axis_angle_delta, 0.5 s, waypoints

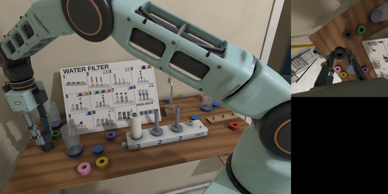R 619 277 979, 1 0 -100, 69 -72 0, 41. Base. Camera 0 335 1367, 67 -58 -47, -68 -74 -5

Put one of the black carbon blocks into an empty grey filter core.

position: -3.9 -7.2 9.0; rotation: -0.06 0.25 0.97 2.1; gripper: 3.1
base: 0.0 0.0 0.0
